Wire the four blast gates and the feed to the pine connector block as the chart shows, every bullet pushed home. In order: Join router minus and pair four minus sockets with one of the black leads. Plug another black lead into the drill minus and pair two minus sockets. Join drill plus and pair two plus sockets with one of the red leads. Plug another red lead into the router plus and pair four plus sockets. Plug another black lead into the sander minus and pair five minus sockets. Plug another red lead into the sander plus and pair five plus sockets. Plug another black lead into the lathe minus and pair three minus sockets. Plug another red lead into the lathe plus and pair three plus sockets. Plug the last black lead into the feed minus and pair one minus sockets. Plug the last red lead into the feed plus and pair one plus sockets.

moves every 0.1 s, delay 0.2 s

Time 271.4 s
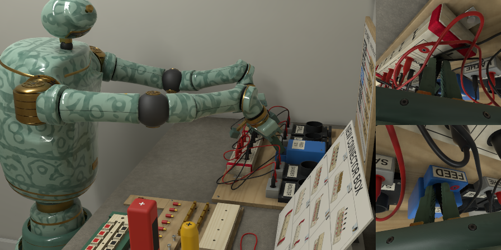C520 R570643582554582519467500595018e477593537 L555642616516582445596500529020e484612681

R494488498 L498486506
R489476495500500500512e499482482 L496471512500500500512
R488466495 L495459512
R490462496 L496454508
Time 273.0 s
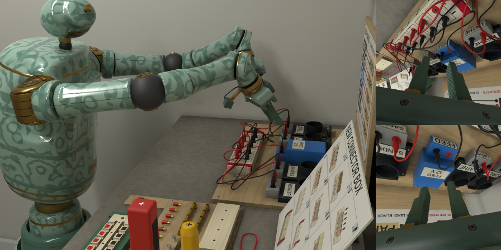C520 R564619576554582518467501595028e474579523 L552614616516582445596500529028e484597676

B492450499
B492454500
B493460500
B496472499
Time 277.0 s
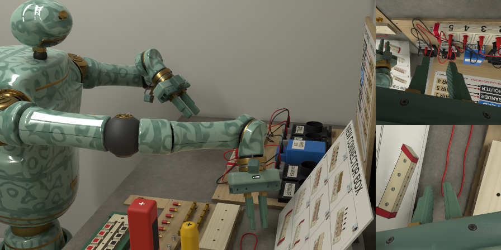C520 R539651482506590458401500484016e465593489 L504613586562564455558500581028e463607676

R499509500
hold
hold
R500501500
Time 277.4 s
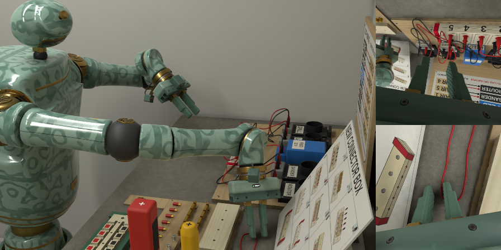C520 R539654482507590458401500484017e465595490 L504613586562564455558500581028e463607676

hold
hold
R499500500500500500484
R499499500
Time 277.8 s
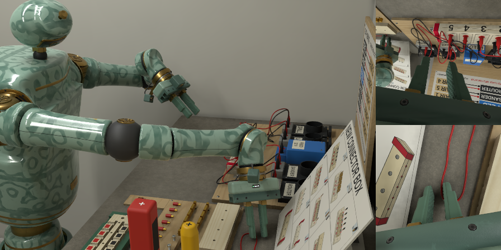C520 R539654482507590458401500484016e465595490 L504613586562564455558500581028e463607676

R499496500
R499492500
R500486500
R500480500
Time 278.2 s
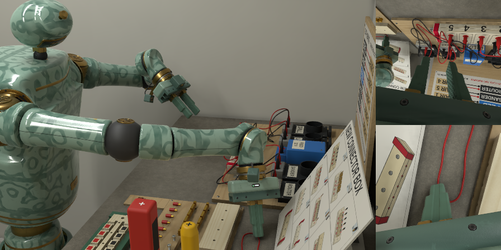C520 R539653482507590458401500484000e465594489 L504613586562564455558500581028e463607676

R499474501e500483497
R499468502501498500500
R499461502502491501500
R498456503503483503500
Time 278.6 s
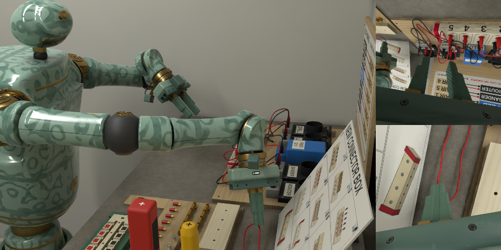C520 R539642482508591458401500483000e465588488 L505613586562564455558500581028e463607676

R498452504503479504500
R499449505503478503500
R499447506503478503500
R498447506503478502500
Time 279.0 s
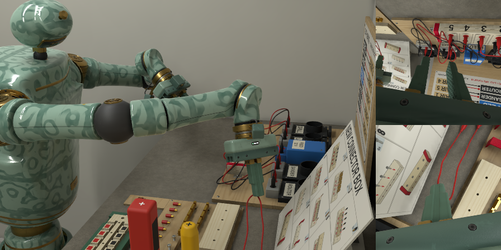C520 R539622484515593466410498456000e462578481 L504613586562564455558500581028e463607676

R498447506502479502500
R498448506502480501500
R499450506501480500500e495474505
R498452507501480500500e496475508
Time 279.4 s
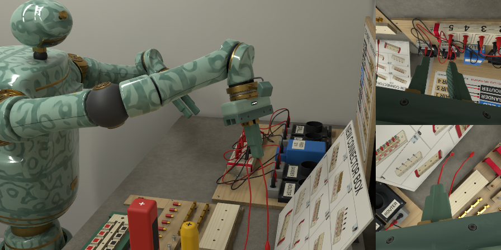C520 R538600487522594475429498430000e460569480 L504613586562564455558500581028e463607676

R496457510501480500500
R495464515500481499500
R493470520500483499500
R490476526500484499500
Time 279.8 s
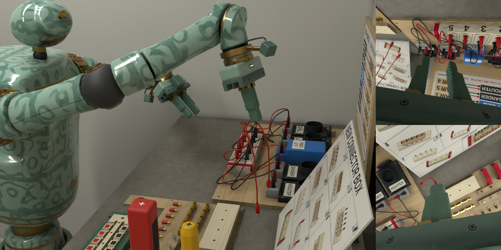C520 R537582491529594484453500412000e458560483 L504613586562564455558500581028e462607676

R487483532502481499500
R485489536504476499500
R483495541505473499500
R481499546505472498500
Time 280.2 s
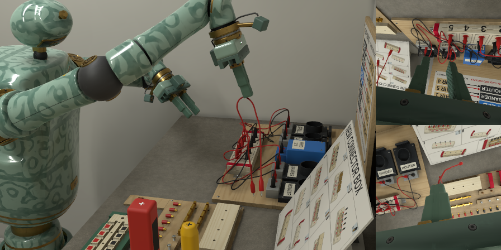C520 R533574504534594495480502402000e456558482 L504613586562564455558500581028e462607676

R480500550505472497500
R480500550505473496500
R480500549505473495500
R480501549505473494500
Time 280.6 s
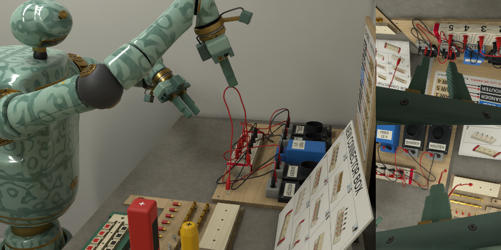C520 R525573528537591518526508404000e457562480 L504613586562564455558500581028e462607676

R481501547505473492500
R481500546505473491500e507516506
R483499540505475490500
R486499534505476489500
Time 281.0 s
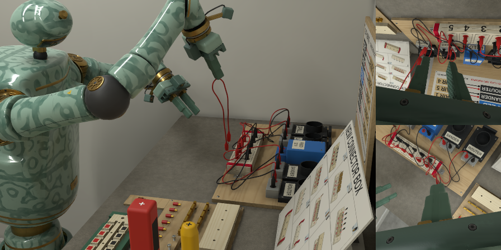C520 R519573545537586536558508419000e460569482 L504613586562564455558500581028e462607676

R489500527505479489500
R491500522504484491500
R493500515502491495500
R495500510
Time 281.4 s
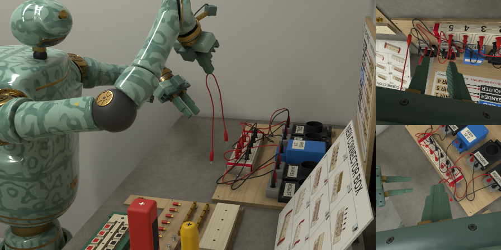C520 R515573558537577551580501441000e463577484 L505613586562564455558500581028e462607676

hold
hold
hold
R499499500
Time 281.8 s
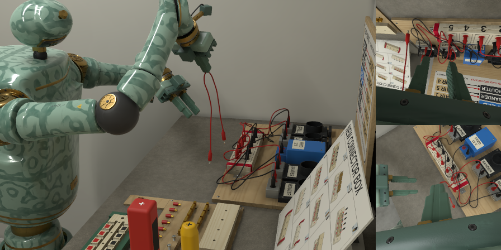C520 R514573560537577553582500443000e463577485 L504613586562564455558500581028e462607676

hold
hold
hold
R498505500
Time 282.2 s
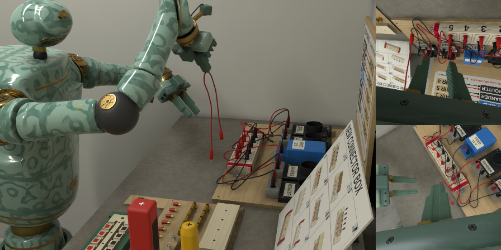C520 R514573560537577553582500443000e463577485 L504613586562564455558500581028e462607676

R497512501
R496520501
R495526501
R493533501
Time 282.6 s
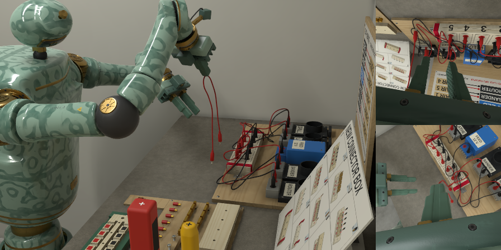C520 R513578561537577553582500443000e463581484 L504613586562564455558500581028e462607676

R492539501
R492540501
R492538501
R487535503
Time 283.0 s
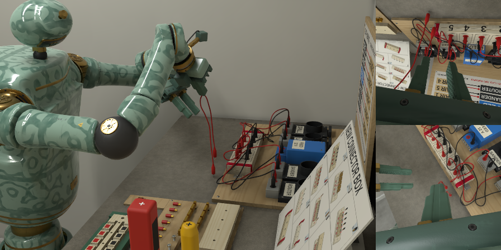C520 R510594561537577552582499443000e462593480 L504613586562564455558500581028e462607676

R480531504500498500500
R472527505498490501500
R466522507495480502500
R459518509494476501500
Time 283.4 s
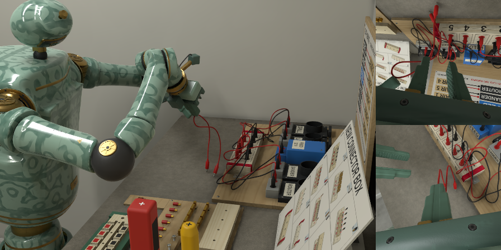C520 R501609564531578554587499451000e459603477 L504613586562564455558500581028e462607676

R454516510495475501500
R452515509497475502500
R454515509498475502500
R458517509499476502500
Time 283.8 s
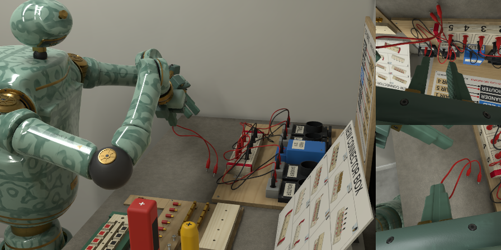C520 R482616568510582557599498485000e458607477 L504613586562564455558500581028e462607676

R461521508499480501500
R467525507497488501500
R471530506495495500500
R475535505494499499500
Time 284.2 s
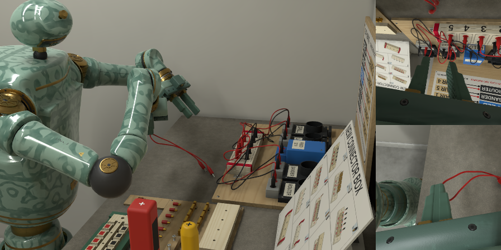C520 R468624572496583556600499508000e457613480 L504613586562564455558500581028e462607676

R477538504494500499500e493523507
R479539504494500500500
R481537504494500500500
R483532503494500499500
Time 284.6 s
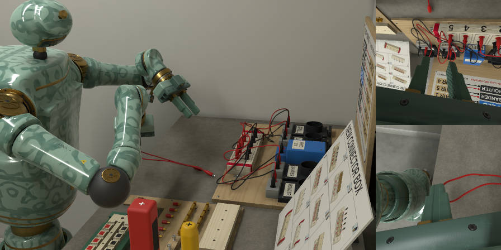C520 R458640575496588548600500509000e455622483 L504613586562564455558500581028e462607676

R485526502495500499500
R490519501
R493512501
R496506501
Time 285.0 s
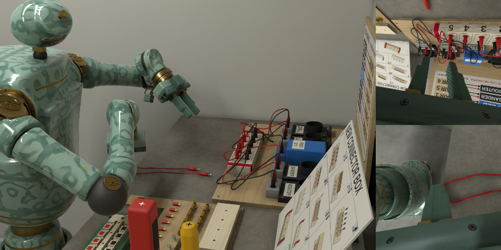C520 R452652576496591542600500509000e453627485 L504613586562564455558500581028e462606676

hold
hold
hold
hold
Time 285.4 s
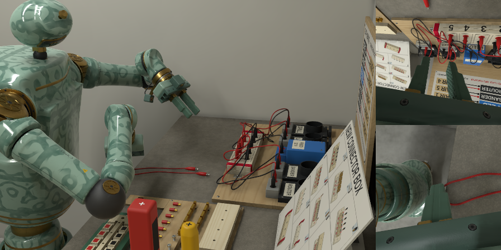C520 R452654576496591542600500509000e452629486 L504613586562564455558500581028e462607676

hold
R500500499
hold
R500500500
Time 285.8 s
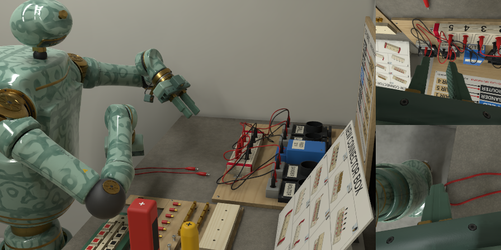C520 R452654576496591542600500509000e452629485 L504613586562564455558500581028e462607676

hold
hold
R500499500500500500520
hold
hold
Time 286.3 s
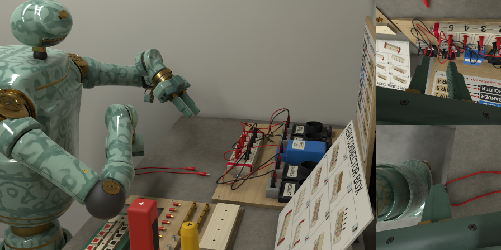C520 R452654576496591542600500509000e452629485 L504613586562564455558500581028e462607676

hold
hold
hold
R499498499500500500496
R500487495
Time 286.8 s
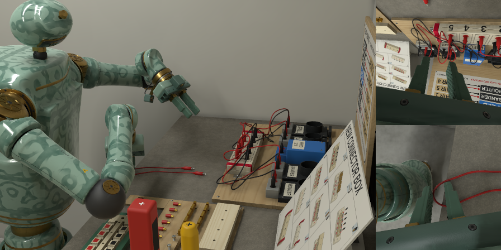C520 R452654576496591542600500509020e452629485 L504613586562564455558500581028e462607676

R501473492500500500512
R501464491
R500460493e515468498
R500456496e515464501
